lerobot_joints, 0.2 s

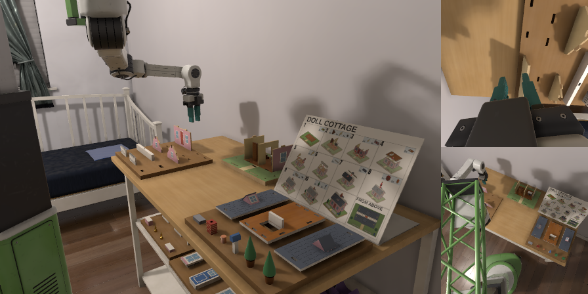R joints -44 71 92 71 -72 -82 78, 879 30 973, 0 0 -100, -95 30 0, 30. Torso joints 574. Base. Camera -511 -815 1314, 85 43 -29, 44 -90 -3
{"j1.pos": -43.5, "j2.pos": 70.7, "j3.pos": 91.5, "j4.pos": 71.2, "j5.pos": -72.3, "j6.pos": -82.4, "j7.pos": 78.2, "grip.pos": 32, "t1.pos": 573.6, "forward.pos": 0.0, "left.pos": 0.0, "turn_left.pos": 0.0}

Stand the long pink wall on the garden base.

{"j1.pos": -45.7, "j2.pos": 71.7, "j3.pos": 92.2, "j4.pos": 65.2, "j5.pos": -74.3, "j6.pos": -80.5, "j7.pos": 94.1, "grip.pos": 32, "t1.pos": 573.7, "forward.pos": 0.0, "left.pos": 0.0, "turn_left.pos": 0.0}
